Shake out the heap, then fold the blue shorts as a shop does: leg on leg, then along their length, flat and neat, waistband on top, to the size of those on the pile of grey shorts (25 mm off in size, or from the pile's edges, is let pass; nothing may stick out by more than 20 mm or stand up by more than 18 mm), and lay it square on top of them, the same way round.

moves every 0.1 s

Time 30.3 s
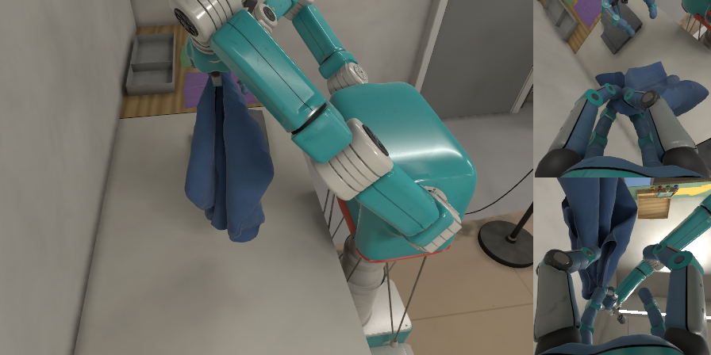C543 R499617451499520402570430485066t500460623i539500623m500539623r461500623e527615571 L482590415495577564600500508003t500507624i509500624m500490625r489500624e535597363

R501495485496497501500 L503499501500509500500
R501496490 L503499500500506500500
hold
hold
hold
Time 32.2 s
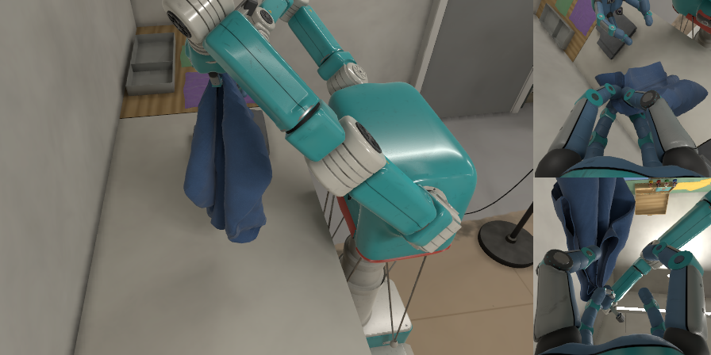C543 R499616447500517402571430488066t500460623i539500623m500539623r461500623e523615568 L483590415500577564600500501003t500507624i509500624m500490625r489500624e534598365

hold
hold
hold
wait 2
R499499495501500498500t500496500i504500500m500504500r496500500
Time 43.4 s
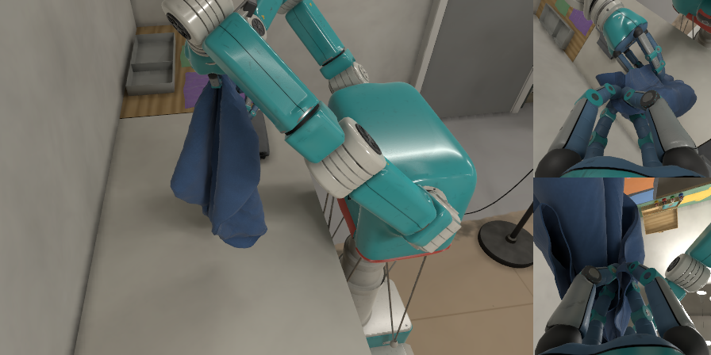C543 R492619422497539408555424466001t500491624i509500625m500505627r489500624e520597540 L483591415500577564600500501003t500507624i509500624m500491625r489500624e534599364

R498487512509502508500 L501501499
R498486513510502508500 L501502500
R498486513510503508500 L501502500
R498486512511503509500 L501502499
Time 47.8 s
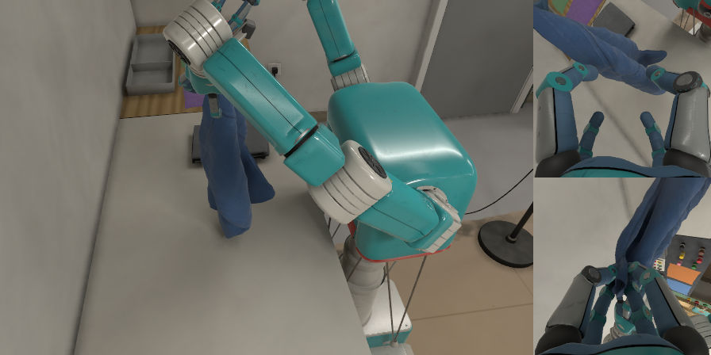C543 R481585444449575457568505427000t500491624i508500625m500505627r489500624e534583523 L482599414500576564600500501073t500543623i543500623m500457623r457500623e534602355

hold
hold
hold
hold
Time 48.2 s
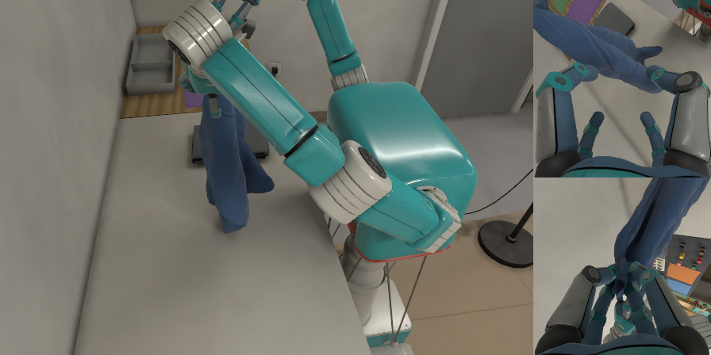C543 R481585444449575457568505427000t500491624i508500625m500505627r489500624e534583523 L482599414500576564600500501073t500543623i543500623m500457623r457500623e534602355

hold
hold
hold
hold
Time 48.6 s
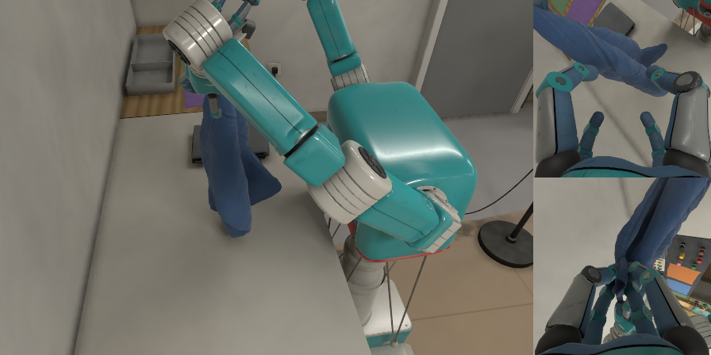C543 R481585444449575457568505427000t500491624i508500625m500505627r489500624e534583523 L482599414500576564600500501073t500543623i543500623m500457623r457500623e534602355

hold
hold
hold
hold
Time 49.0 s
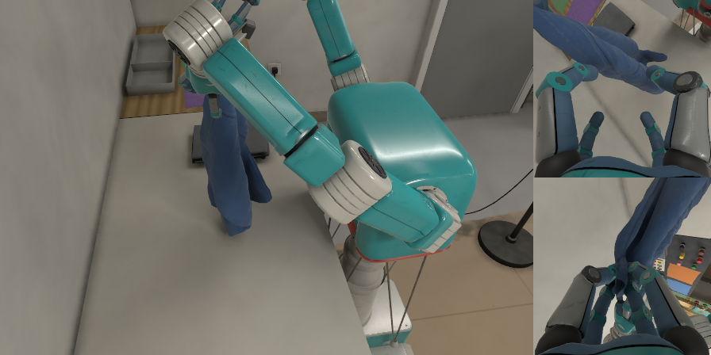C543 R481585444449575457568505427000t500491624i508500625m500505627r489500624e534583523 L482599414500576564600500501073t500543623i543500623m500457623r457500623e534602355

hold
hold
hold
hold
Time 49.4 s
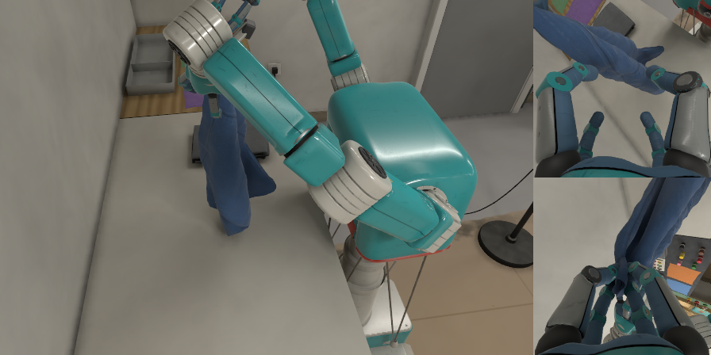C543 R481585444449575457568505427000t500491624i508500625m500505627r489500624e534583523 L482599414500576564600500501073t500543623i543500623m500457623r457500623e534602355

hold
hold
hold
hold
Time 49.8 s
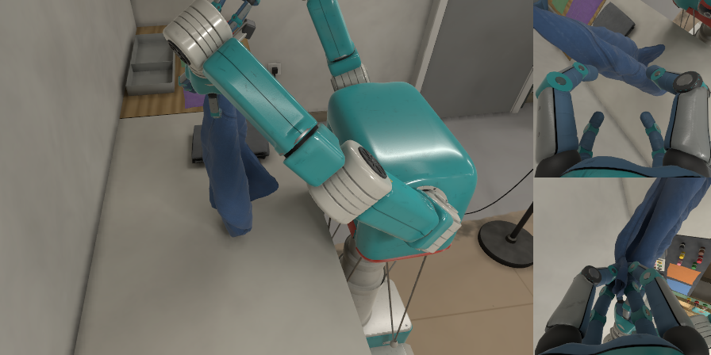C543 R481585444449575457568505427000t500491624i508500625m500505627r489500624e534583523 L482599414500576564600500501073t500543623i543500623m500457623r457500623e534602355

hold
hold
hold
R501497501 L504497487t500504500i504500501m500496500r496500500
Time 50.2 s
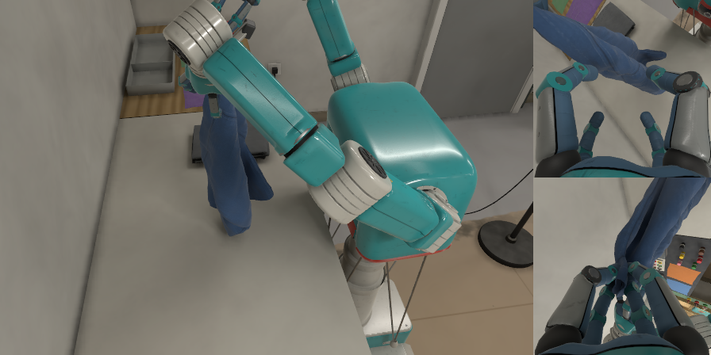C543 R481585444449575457568505427000t500491624i508500625m500505627r489500624e534583523 L482599414500576564600500501073t500543623i543500623m500457623r457500623e534602355

R501496501 L508496473m500495500r495500500
R501496500 L510497465i504500500
R501496500 L510497465
R500496502 L510497466r499500500
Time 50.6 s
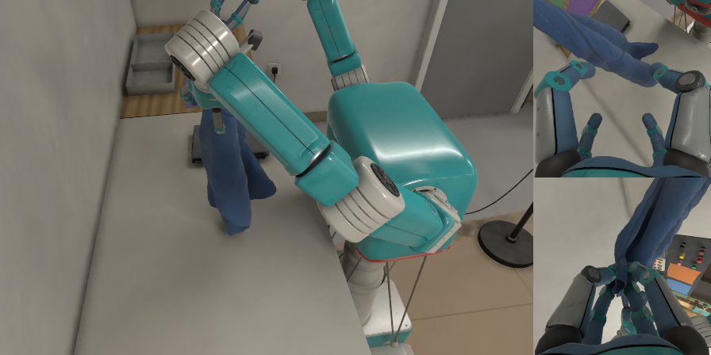C543 R481585444449575457569505427000t500491624i508500625m500505627r489500624e534583523 L485598401499576565600500501081t500547623i547500623m500453623r453500623e537603347

R500496502 L511497467e512502482
R500496501500500501500 L511498468e513502484
R500495501 L511498472501499499500
R500495501 L510503482503495497500
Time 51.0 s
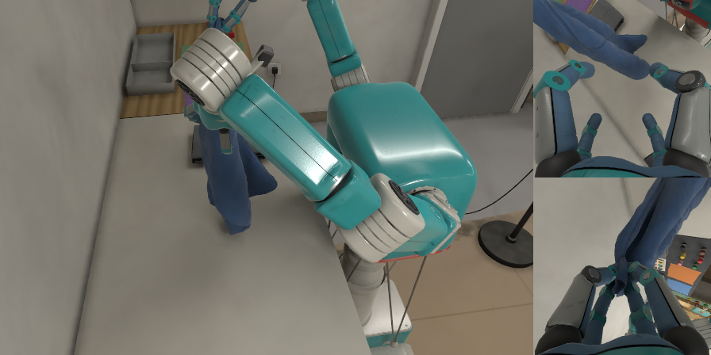C543 R480584445449574457568506427000t500491624i508500625m500505627r489500624e534584522 L489598387499576565600500501082t500547623i548500623m500452623r452500623e542604340

R500495501 L510509491506491495500
R500495501 L511514494507489493500
L512515494508489493500
R500496502 L512517495508489493500
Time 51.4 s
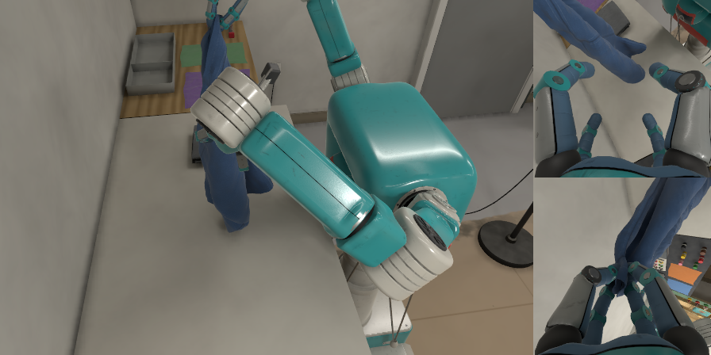C543 R480582445448574457569506427000t500491624i508500625m500505627r489500624e534583522 L493603384496570572598490516082t500547623i548500623m500452623r452500623e550610328

R500495502 L513518496509489493500
R500495502 L513520496509489493500
R500495501 L512521495508488493500
R500496502 L512522496508488492500
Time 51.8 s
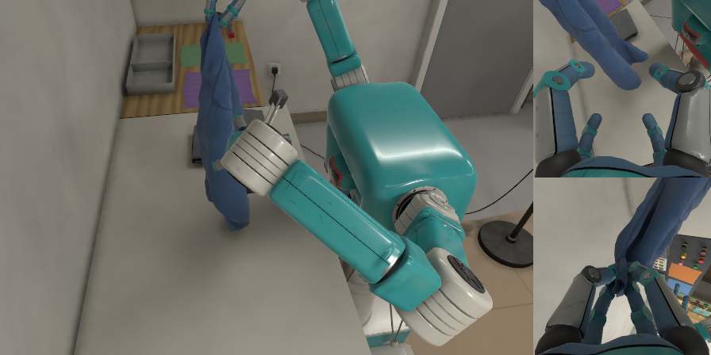C543 R479581446448574457568506427000t500491624i508500625m500505627r489500624e534584521 L498612382490561579593477530082t500547623i548500623m500452623r452500623e561617317

R500496502 L513522497508489492500
R500495502 L513524497508489493500
R500495501 L513525496508489494500
R500496501 L513526496508489493500
